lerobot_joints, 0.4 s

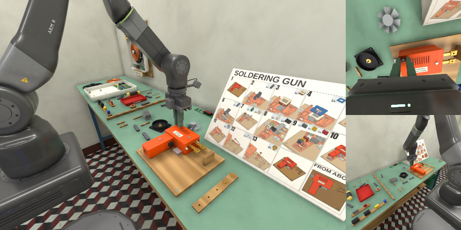R joints 5 45 95 0 40 0, 517 -110 77, 0 0 -100, -9 -100 0, 14. Torso joints 487. Base. Camera 179 -540 402, 52 72 -47, 79 -61 -5
{"j1.pos": 5.5, "j2.pos": 44.8, "j3.pos": 94.7, "j4.pos": -0.3, "j5.pos": 40.4, "j6.pos": 0.0, "grip.pos": 13, "t1.pos": 486.7, "forward.pos": 0.0, "left.pos": 0.0, "turn_left.pos": 0.0}

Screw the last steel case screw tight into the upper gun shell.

{"j1.pos": 5.6, "j2.pos": 44.9, "j3.pos": 94.5, "j4.pos": -0.2, "j5.pos": 40.4, "j6.pos": -49.0, "grip.pos": 13, "t1.pos": 486.7, "forward.pos": 0.0, "left.pos": 0.1, "turn_left.pos": 0.0}
